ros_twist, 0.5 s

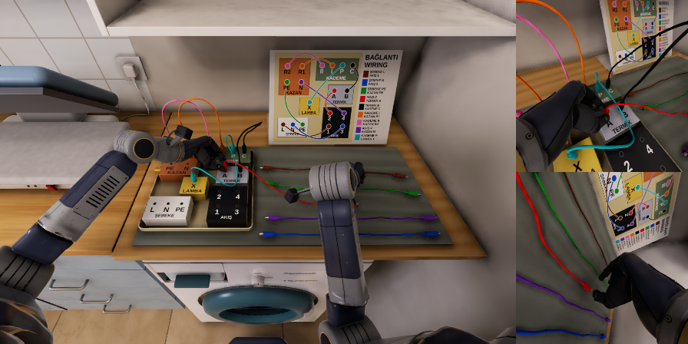R 479 -245 956, -5 -56 -83, 100 -9 1, 12, tips 15 28 124, 15 66 125, 6 44 74, -10 41 66, -22 39 60. L 568 102 972, -9 -60 -80, -98 17 -2, 0, tips 15 -37 123, 16 -57 125, 6 -45 63, -10 -43 56, -22 -42 51. Base. Head 0 48. Camera 112 1 1455, 67 0 -75, 0 -100 0

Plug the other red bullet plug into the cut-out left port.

right_twist: {linear: {x: -0.008, y: 0.003, z: -0.057}, angular: {x: -0.47, y: 0.03, z: 0.20}}
right_gripper: {position: 0.012}
right_thumb: {thumb_x: 0.000, thumb_y: 0.000, thumb_z: 0.000}
right_index: {index_x: 0.000, index_y: 0.000, index_z: 0.000}
right_middle: {middle_x: 0.000, middle_y: 0.000, middle_z: 0.000}
right_ring: {ring_x: 0.000, ring_y: 0.000, ring_z: 0.000}
right_little: {little_x: 0.000, little_y: 0.000, little_z: 0.000}
left_twist: {linear: {x: 0.000, y: 0.000, z: 0.000}, angular: {x: 0.00, y: 0.00, z: 0.00}}
left_gripper: {position: 0.000}
left_thumb: {thumb_x: 0.000, thumb_y: 0.000, thumb_z: 0.000}
left_index: {index_x: 0.000, index_y: 0.000, index_z: 0.000}
left_middle: {middle_x: 0.000, middle_y: 0.000, middle_z: 0.000}
left_ring: {ring_x: 0.000, ring_y: 0.000, ring_z: 0.000}
left_little: {little_x: 0.000, little_y: 0.000, little_z: 0.000}
cmd_vel: {linear: {x: 0.000, y: 0.000}, angular: {z: 0.000}}
head: {pan: 0.00, tilt: 0.00}
